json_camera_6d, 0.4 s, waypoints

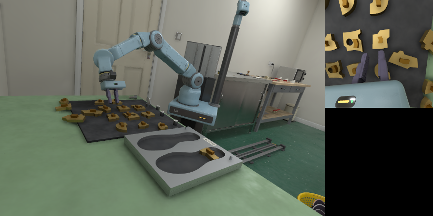R -223 -32 810, 20 97 -9, -72 9 -68, 23. Camera 336, 17 -94 -31
{"arm": {"position": [-0.223, -0.032, 0.810], "rotation": [0.658, -0.208, -0.724, -0.725, 0.086, -0.683], "gripper": 0.023}}

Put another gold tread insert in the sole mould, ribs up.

{"arm": {"position": [-0.229, -0.037, 0.821], "rotation": [0.907, -0.080, -0.414, -0.390, 0.217, -0.895], "gripper": 0.023}}
